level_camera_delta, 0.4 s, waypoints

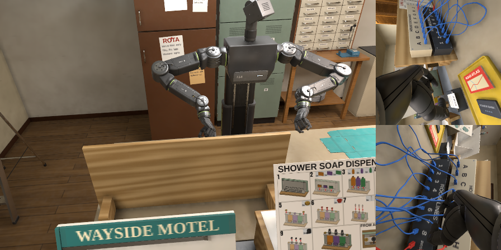R 54 835 1137, -43 68 -59, 81 0 -59, 16, tips 14 19 90, 14 60 91, 5 37 62, -9 34 55, -18 33 50. L 552 801 1145, 40 69 -60, 83 1 55, 16, tips 14 -19 91, 14 -60 92, 6 -36 63, -8 -34 55, -18 -33 50. Base. Camera 1019, -2 54 84, 100 4 0

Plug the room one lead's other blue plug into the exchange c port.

R500500500500500500501t500500500i500500500m500500500r500500500l500500500 L611532531499479498501t500501500i500500500m500500500r500500500l500500500
